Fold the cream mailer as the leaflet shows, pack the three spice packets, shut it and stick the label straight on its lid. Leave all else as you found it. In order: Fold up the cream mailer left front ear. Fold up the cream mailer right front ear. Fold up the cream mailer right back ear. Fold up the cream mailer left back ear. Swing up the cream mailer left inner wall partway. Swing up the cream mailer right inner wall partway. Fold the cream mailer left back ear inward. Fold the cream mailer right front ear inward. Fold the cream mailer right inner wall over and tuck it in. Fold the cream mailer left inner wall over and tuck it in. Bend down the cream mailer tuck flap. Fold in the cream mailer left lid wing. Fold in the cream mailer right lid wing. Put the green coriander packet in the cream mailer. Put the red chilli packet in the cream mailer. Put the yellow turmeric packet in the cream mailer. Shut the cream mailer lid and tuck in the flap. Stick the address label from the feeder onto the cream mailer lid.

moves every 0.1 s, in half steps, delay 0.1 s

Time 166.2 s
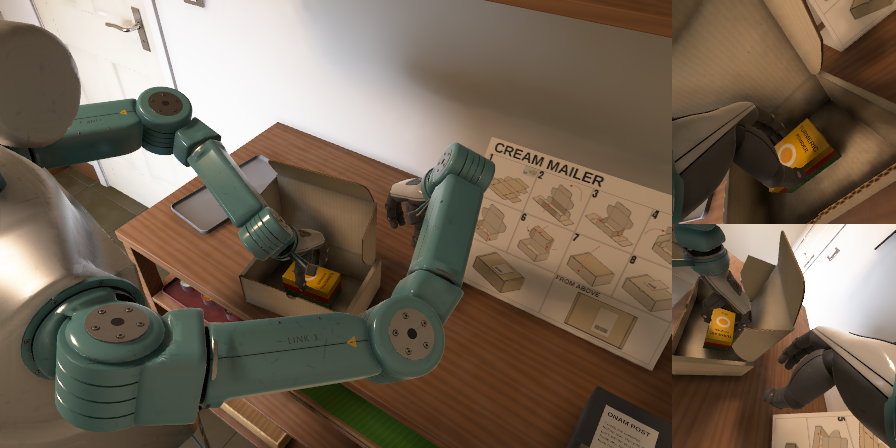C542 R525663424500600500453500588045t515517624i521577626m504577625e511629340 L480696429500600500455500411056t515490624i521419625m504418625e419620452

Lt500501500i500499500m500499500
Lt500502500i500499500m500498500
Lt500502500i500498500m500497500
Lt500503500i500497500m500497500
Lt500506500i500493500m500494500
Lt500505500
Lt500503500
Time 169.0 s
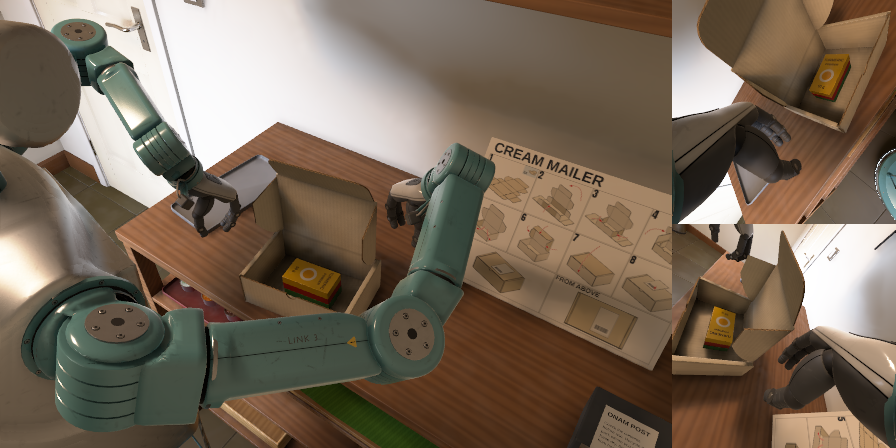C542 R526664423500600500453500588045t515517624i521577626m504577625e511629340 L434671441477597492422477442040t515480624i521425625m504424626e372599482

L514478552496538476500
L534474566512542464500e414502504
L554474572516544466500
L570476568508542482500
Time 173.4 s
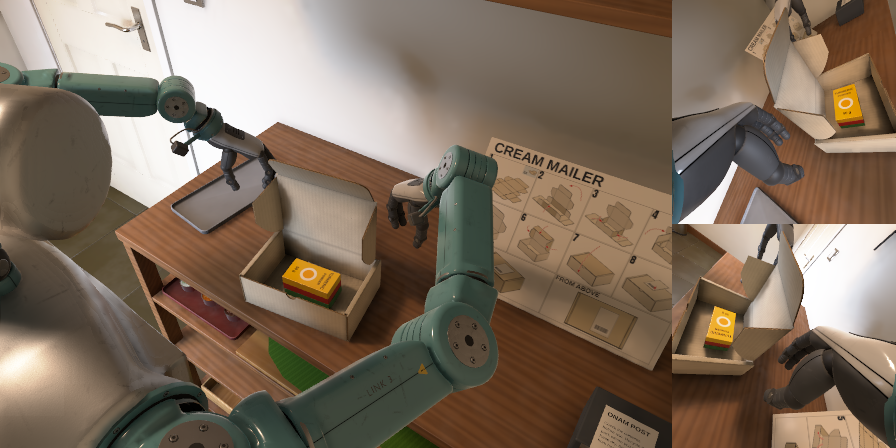C542 R526663423499600500453500588045t515517624i521577626m504577625e524627335 L450664462500600500401500486045t515483625i521423626m504423625e359601440

R496500506 L498500510500502500500 B498494503
R498502506500502500500 L500500510 B498495502
R498500506 L500500508 B499496502
B499497501
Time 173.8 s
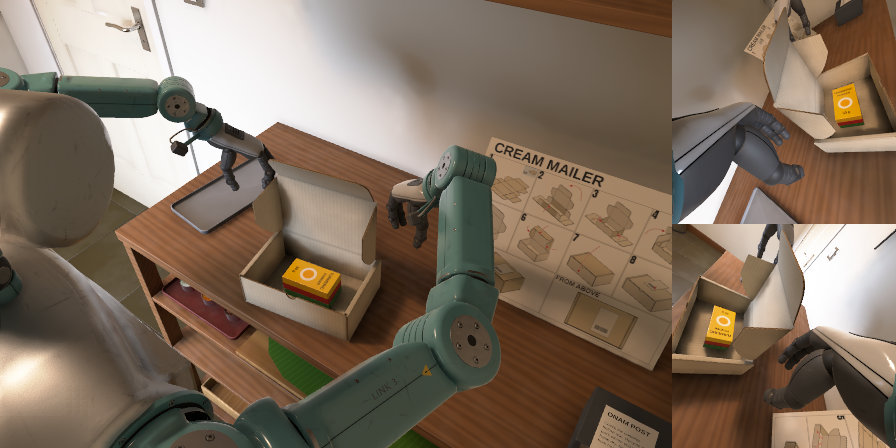C542 R526663423500600500454500589045t515517624i521577626m504577625e525626335 L450663462500600500401500486045t515483625i521423626m504423625e360601438

R498500502
hold
hold
L500500502
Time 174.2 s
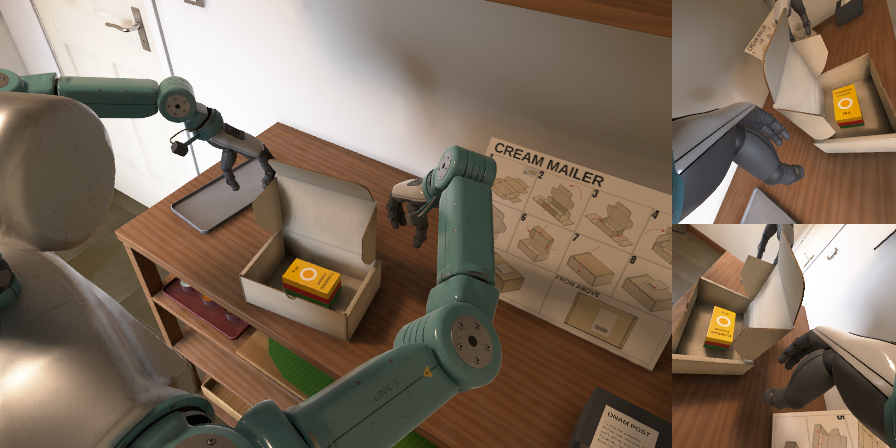C542 R526663423500600500453500589045t515517624i521577626m504577625e525626334 L450663462500600500401500486045t515483625i521423626m504423625e360601437

hold
hold
hold
R476494520 L528494494
R452486540 L556486488
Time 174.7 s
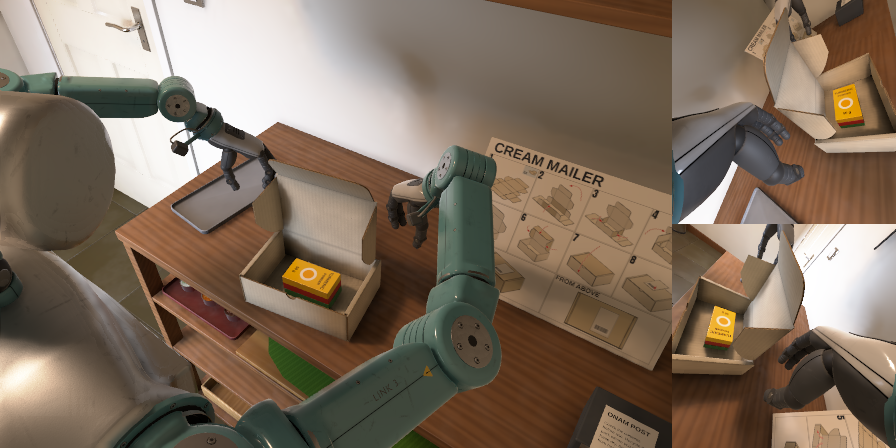C542 R526663423500600500454500589045t515517624i521577626m504577625e524626336 L450663462500600500401500485045t515483625i521423626m504423625e361601437

R442482550 L570484484500502500500
R444484546 L566486484
R448490528 L550490478
R456496510 L532496470
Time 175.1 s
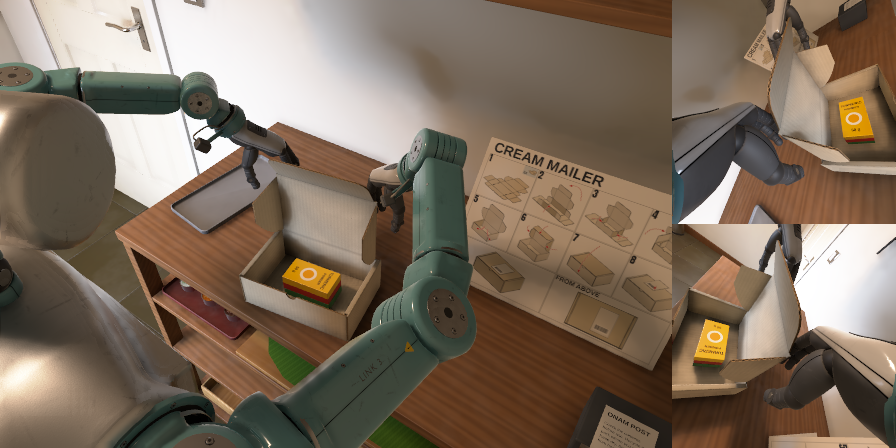C542 R514660433500600500453500588045t515517624i521577626m504577625e517623344 L464660458500600499401500487045t515483625i521423626m504423625e373600439

R466500496 L516500468e508484498
R470502488 L508502468e500486498
R476508476 L496506468
R474514468 L488512462t502498500
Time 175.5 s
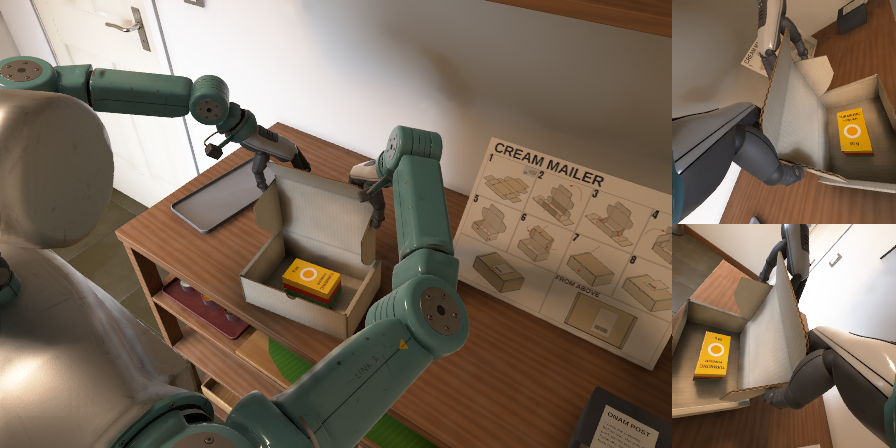C542 R507660432500600501454499589046t514516624i521577626m504577625e519626340 L467660452500600500401500486047t513485624i521423626m504423625e373598438

R472520464t501501500 L486518458
R472526464 L486524458t503497500
R476530466i501499500 L484528462
R482530466t501502500 L482528466
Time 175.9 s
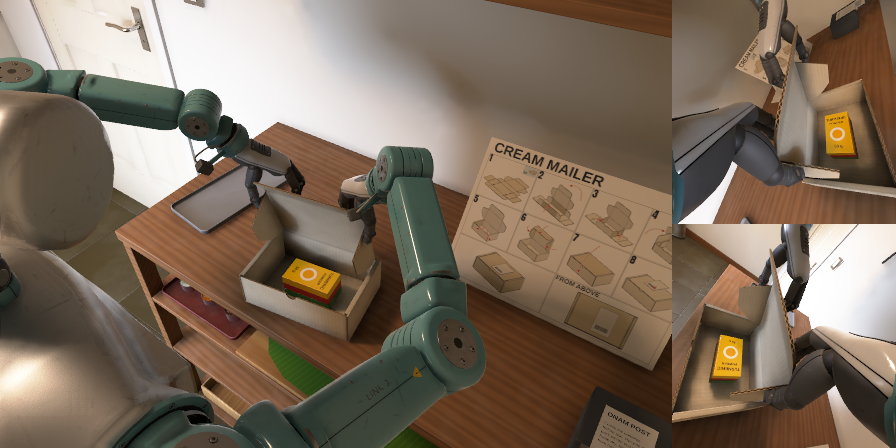C542 R503664424499600501454499589046t515515624i520577626m504577625e523633334 L464664444501600500401501487047t515485625i521423626m504423625e369598438

R484530468i501499500 L484530470t501496499i501501499
R488532472i501499500 L488530474
R490532478t501503500e510514480 L490528478e498504500
R492530482 L490526482t500496500i500501500
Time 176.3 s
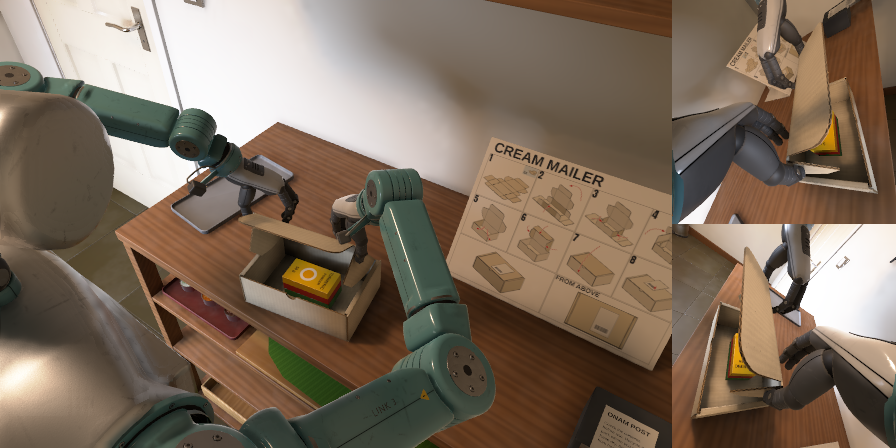C542 R500669419500600501454499589047t515515625i521577625m504577625e524636329 L461669439500600500401500486047t516485624i521423625m504423625e367600438

R494526486t500504500 L494524486m500501500
R494524488i501498500 L494524490t500492499i500504500m500503499
R496516494 L498514494t500488499i500506500m500504499
L500506498t500490499
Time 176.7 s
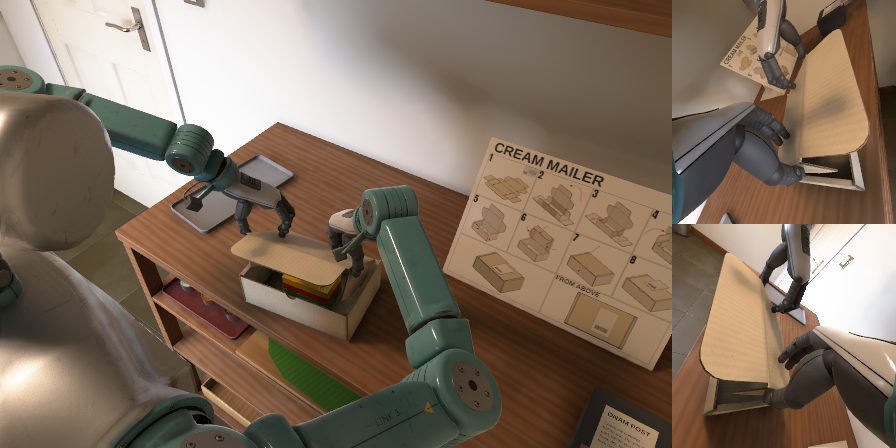C542 R498674416500600501454499589047t515515625i522577625m504577625e525639326 L459674436500600500401500486046t516484624i521423625m504424625e367601438

Rt500505499 Lt500492499i500504500
Lt500494500i500503500m500500501
Rt500506499i500498500 Lt500496500i500502500m500499501
Li500501500
Rt501506499 Lt501497500m500499500
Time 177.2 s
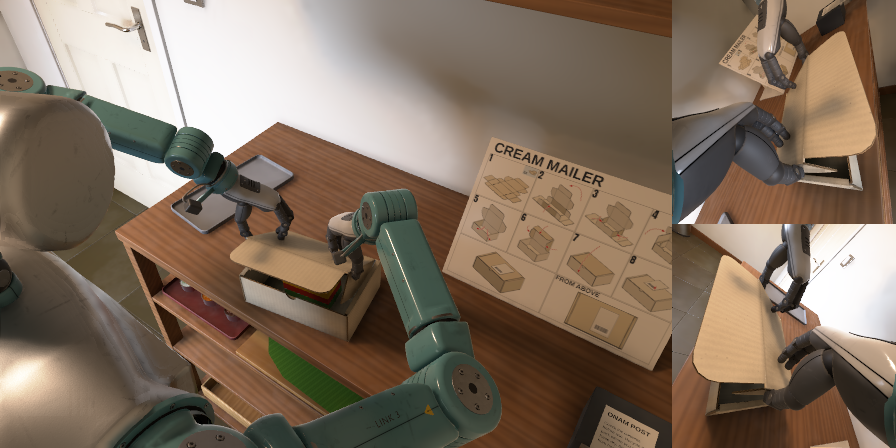C542 R498674415500600501454499589046t515515624i522577625m504577625e525639326 L459675435500600500401500486044t515484625i521424625m504426625e367602438

Ri499498499
Lt501498500i500499500m500499500
Rt501507499
R502502502i500498500 L496494498500502500500
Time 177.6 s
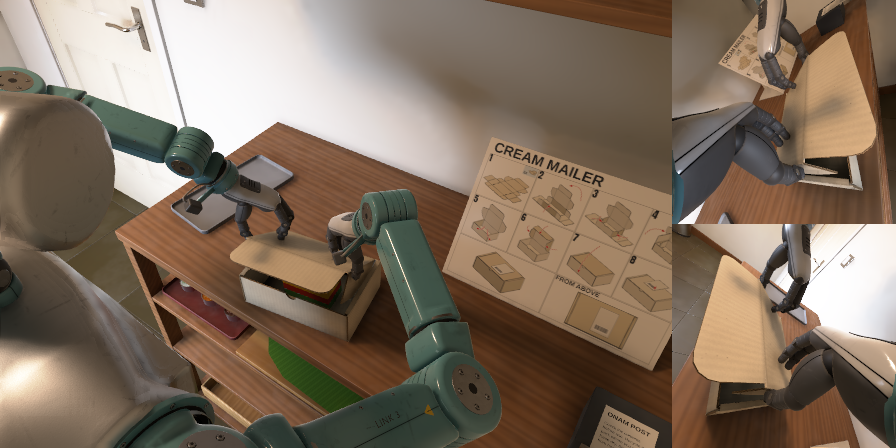C542 R498675415500600501454499589046t515516624i521577625m504577625e525639326 L459675435500600500401500486045t515484625i521424625m504425625e367602438

R506506502 L482472490500506500500
R508510502 L472450478500512500500t500499499m500498500
R510510500t501505500 L472444458500520500500
R508510500 L480454438500526500500t500501500
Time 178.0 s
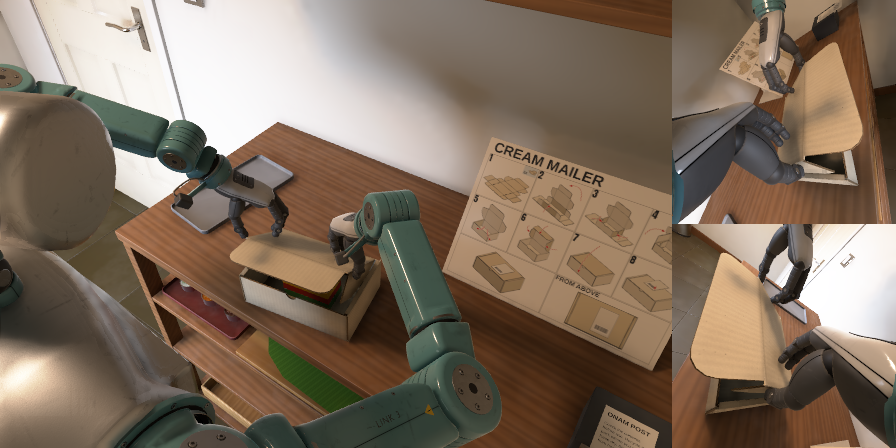C542 R499675415500600501453499589044t515518624i521577625m504577625e525639326 L456669433500600500400500491044t515482625i521423625m504425625e363599438

R508508500i500498500 L488468426500528500500e494480498
Rt500502500i500498501 L494480420500528502500e508482498
Rt500501501 L500494418500530502500e522488502
Rt500499501 L506508416498528500500
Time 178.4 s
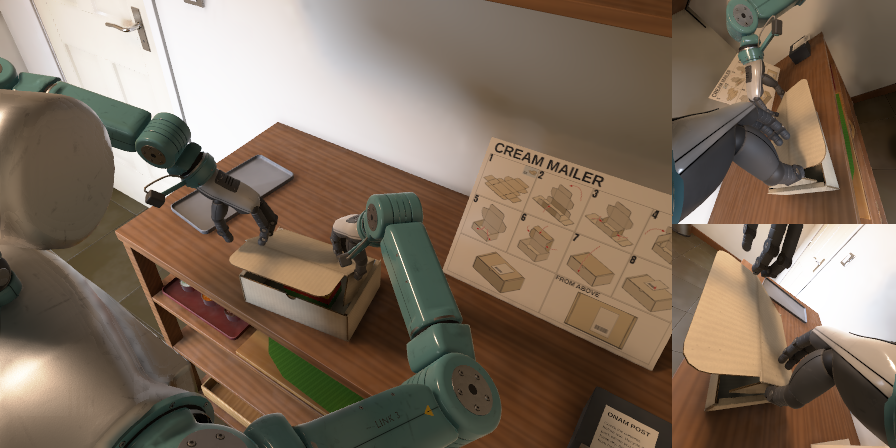C542 R500676415500600501453499589041t516521624i521576626m504577625e525640326 L452661416500600501401500513045t515484624i521423625m504423625e362595437

L510520420498524500500
Rt500498500 L514532424500518500500
Rt500497500 L520544432500512500500
L528554446
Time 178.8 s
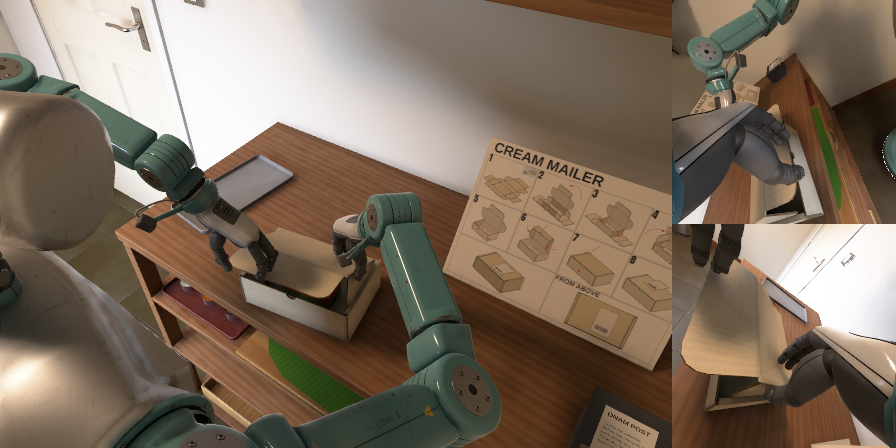C542 R500676415500600500453499588042t515519625i521576626m504577625e525640326 L455666400500600501404500529045t515483625i521423625m504423625e372598438

Ri500499499 L534564468
Ri500500499 L534560488
L522536498
L508512500
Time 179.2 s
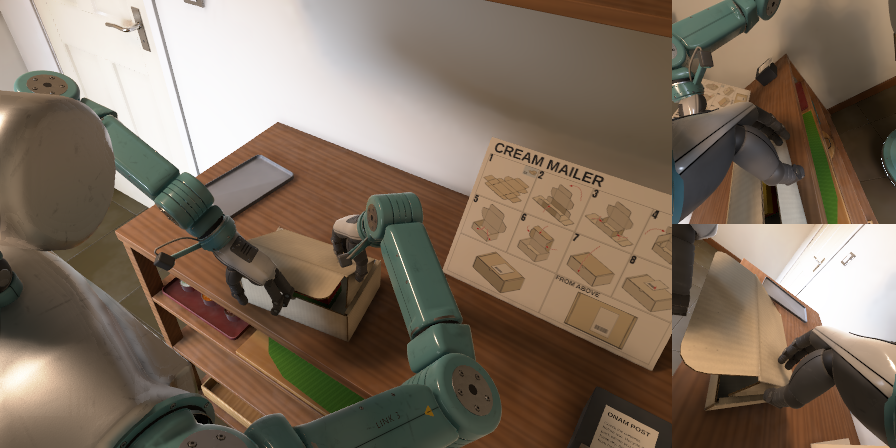C542 R500676416500600500453500589044t515517625i521576625m504577625e525640326 L461678394500600500405500530045t515483625i521423625m504423625e381606439

hold
hold
Ri501499500
hold
L502502504
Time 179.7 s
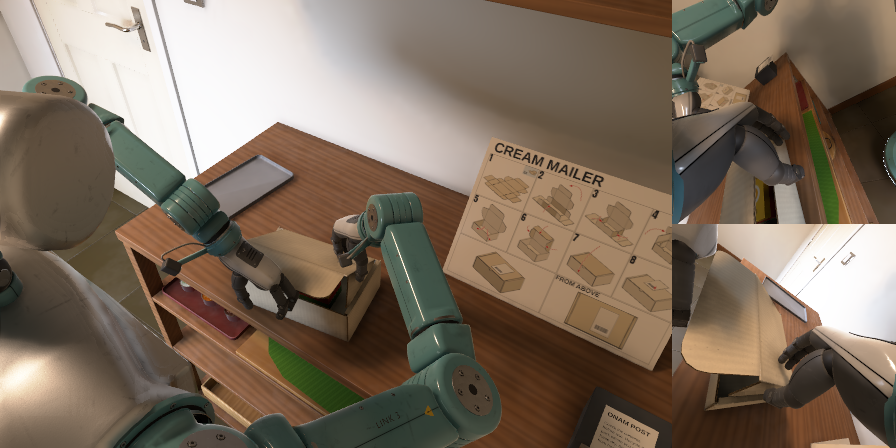C542 R500676416500600500454500589045t515517625i521577625m504577625e525640326 L462679394500600500405500530045t515483625i521423625m504423625e381606439

L506504516e502492500
Ri500499501 L510508524e508492498
L512516522
L512526522
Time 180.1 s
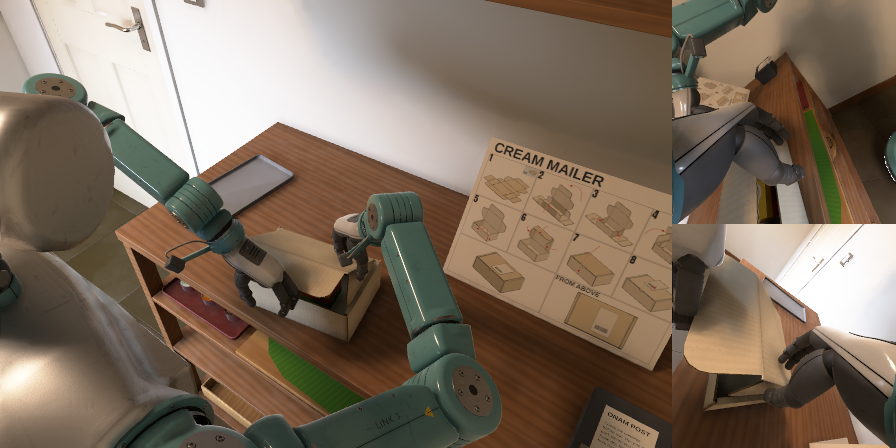C542 R500675416500600501454499589046t515517625i520579626m504577625e526639326 L463681397500600500405500531045t515483625i521423625m505424625e382606438

L512530524
L512528526
R496510496i502494499 L516518530
L518510534m498498500
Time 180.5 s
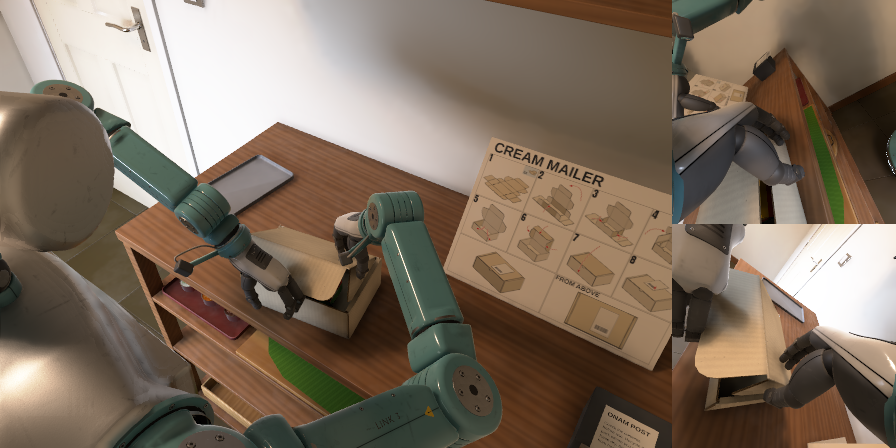C542 R501675416500600502455498589047t515517625i519581626m504577625e526639326 L465687400500600501405500532045t515483625i521423625m506425625e384608438

Ri503492499 L520502538
Ri503490499 L522496540m497497500
L522494540
R494520492494492498500t500496500i504492500m500504500 L518494532m497497500
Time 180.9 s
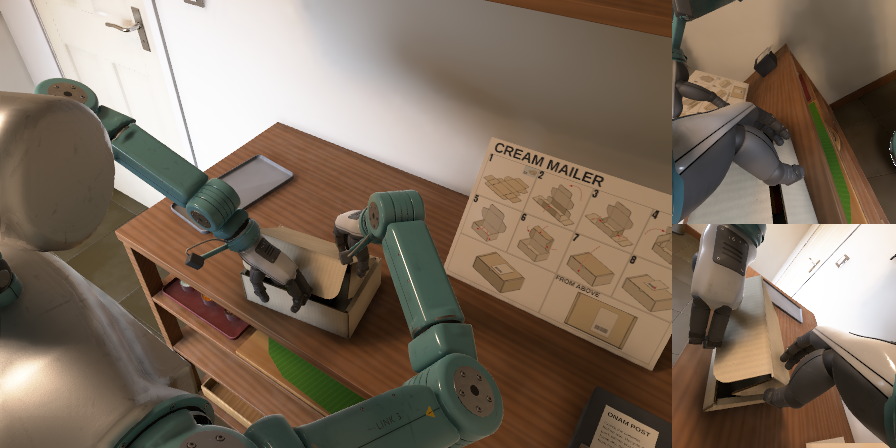C542 R501675416499600502455498589046t515517625i520580625m504577625e526640325 L468687406500600501405499531045t515484625i521423625m505423625e385607438

R500516490494480498500i504493500 Lm497498500e502490500
R506514488496470500500i503496500
R508518488498464500500t500495499i501502500m500505500 L500498502
R508528488498460500500t500497500i501500500m500503500 L500498500m499499500
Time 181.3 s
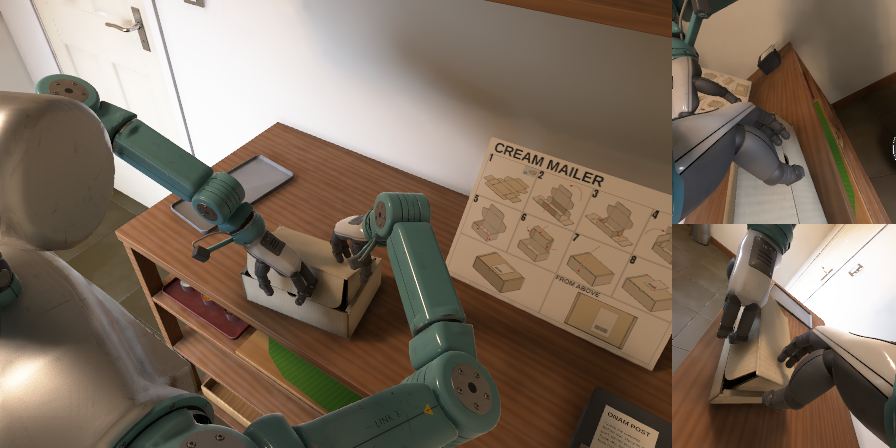C542 R501677415499600502440498580053t515513625i523580625m504581625e525639327 L469687408500600500405500530046t515484625i521423625m503422625e386606438

R506536488496458498500t500494500i501504500m500506500 L500498498m500499500
R504544488494462498500t500495500i502503501 L498496494
R502550486492472496500i502503501 L494492488m500500501
R498556486492482494500i503502501 L484482484
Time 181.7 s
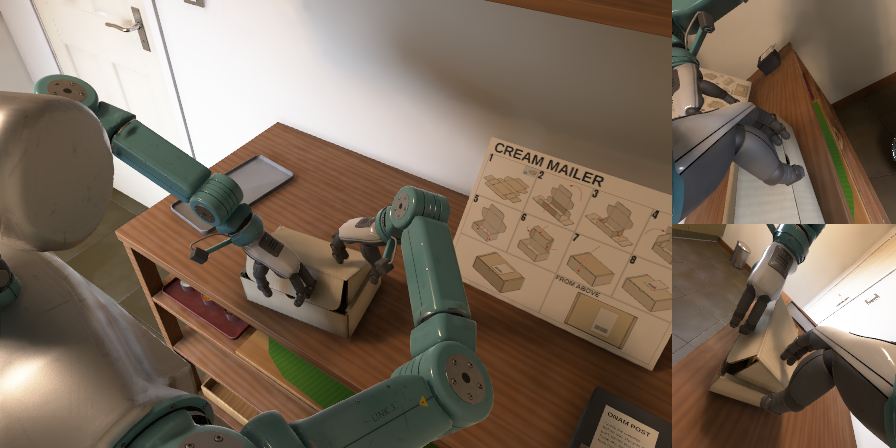C542 R503678415497600505423495564065t515507624i519586625m504587625e523638330 L468686406500600500405500530046t515484625i521423625m503422625e385606438

R494562484 L460470488m501501500
R492566484 L438458496
R492570484i505500502 L418454510
R500502504500500500500t500501500i506499503m500499500 L516512504
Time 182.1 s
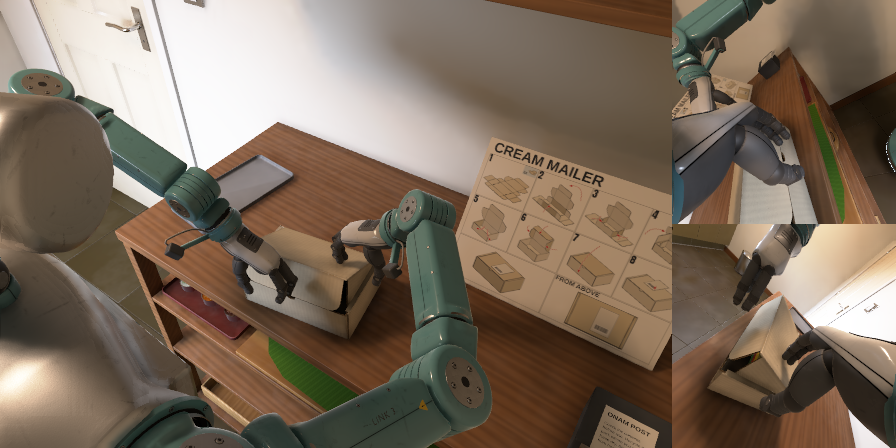C542 R503678415494600508422491562066t515506624i518587624m504587625e523639329 L456678404500600501405500530046t515484625i521423625m504423625e372602439

hold
Ri505497502
Ri501498500
hold
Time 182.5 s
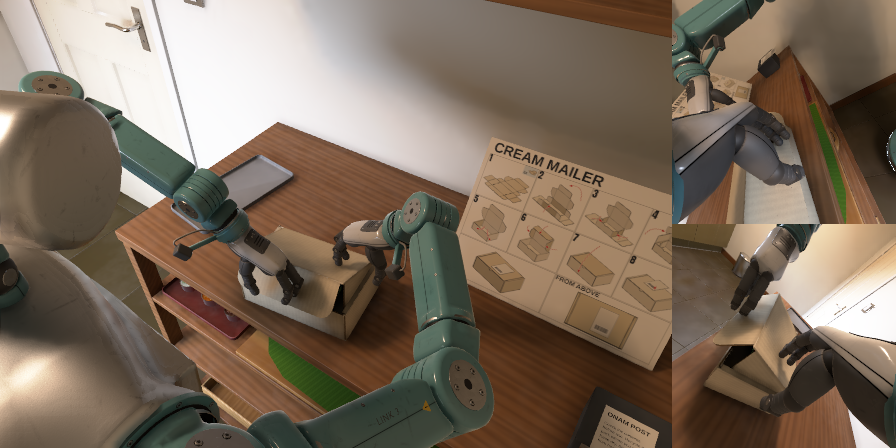C542 R503678415494600508422490562064t515507624i524587627m504586625e523640329 L462682404500600500405500530046t515484625i521423625m504423625e379604439

hold
Ri499499499
Ri499499499
hold
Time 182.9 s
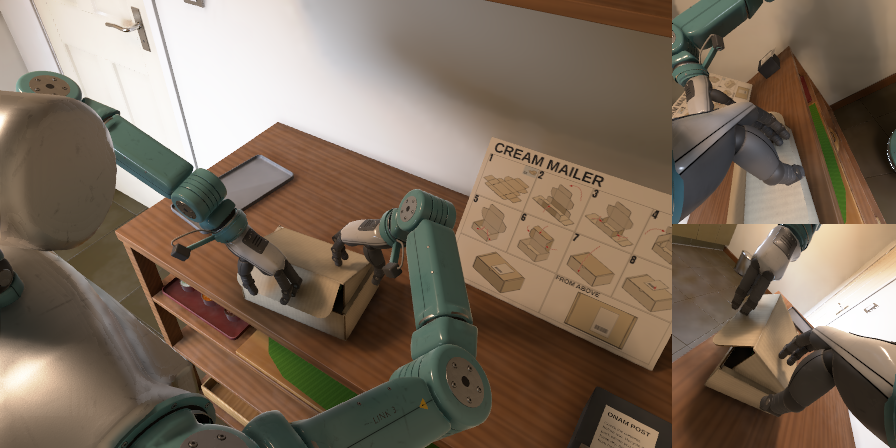C542 R503678415495600507422492562064t515507624i523585626m504586625e523639329 L462682404500600500405500530045t515484625i521423625m504424625e379604439

R500500500498500498500t500499500i498502500m500501500
R500494504492502494500 L500504502500502500500
R496488506484506488500 L498508506500504498500
R498486508486504490500 L500512506
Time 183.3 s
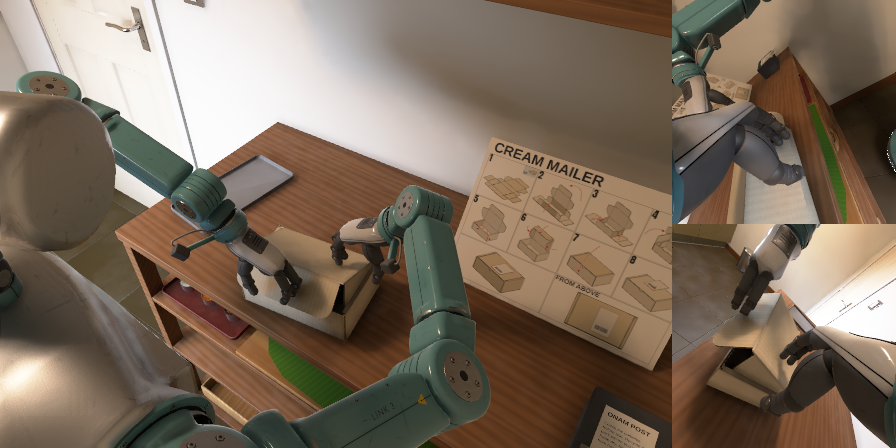C542 R503678415498600503423496563065t515507624i521587626m504587625e523638330 L462682404500600500405500531045t515484625i521423625m504424625e379604439

R500488508 L504518502
R504492506 L508520502
L512518506
L514512510
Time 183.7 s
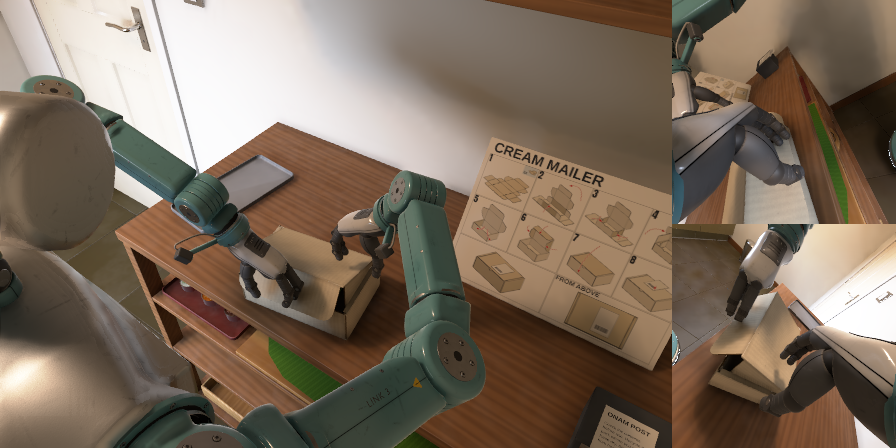C542 R503675416501600499423502564065t515506624i521587626m504587625e522635334 L464686406501600500405501532045t515484625i521423625m504424625e380607439

L516506514
L516502518m500498501e516490498
L514502518
L510500516
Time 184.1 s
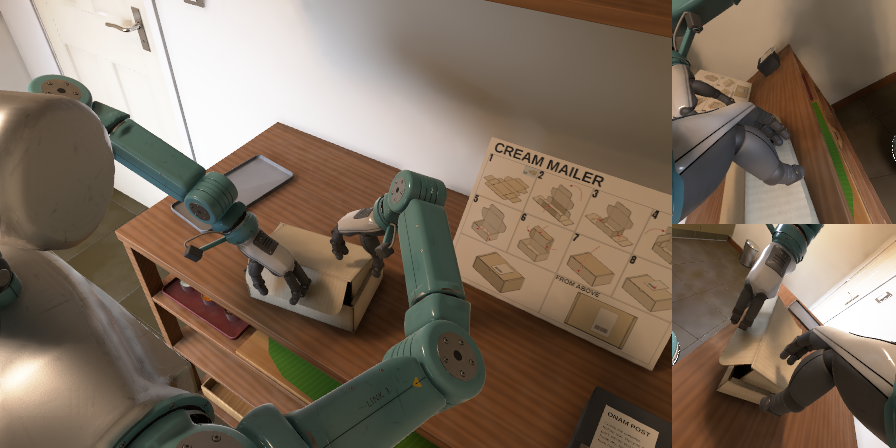C542 R503675416501600499423502564065t515506624i521587626m504587625e522634334 L467686409501600500405501532046t515484625i521423625m504423625e383605438

L508500514
L506500510
L504500506
L502500504
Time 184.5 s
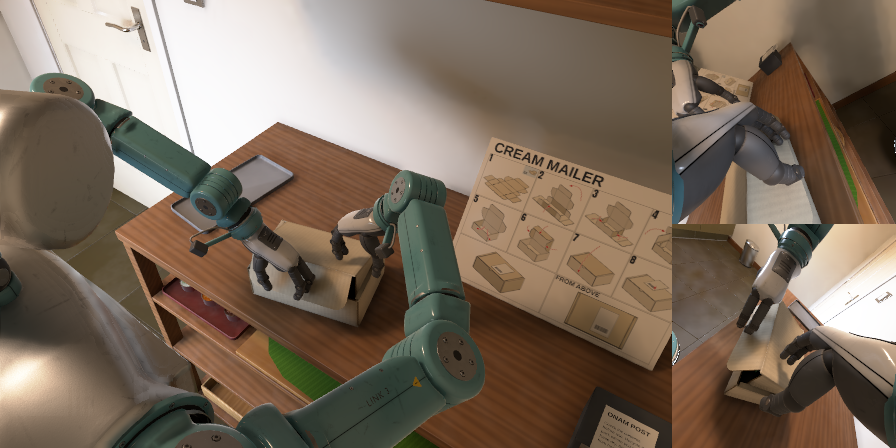C542 R503675416501600499423502564065t515506624i521587626m504587625e522634334 L468686411501600500405501532046t515484625i521423625m504422626e384605438

hold
Lm499500500
hold
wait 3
R504504508514510512500t500505500i500496500m500495500 Lm500501499
